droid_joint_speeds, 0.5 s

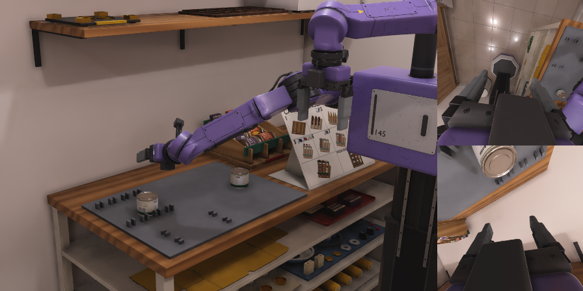R joints 104 -16 -51 78 -5 -50 -42, 526 -583 1055, -15 -89 -42, 93 -28 25, 82. L joints 152 -8 38 68 21 -103 71, 489 -16 1288, 0 0 -100, 0 -100 0, 94. Torso joints 839. Base. Camera 1450 620 1599, -67 -67 -31, -71 70 1

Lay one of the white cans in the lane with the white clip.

[-0.34, 0.13, 0.05, -0.41, -0.12, -0.18, -0.10, 0.13, 0.00, 0.01, 0.00, 0.01, 0.00, 0.01, 0.00, 0.00, 0.000, 0.000, 0.000, 0.000]
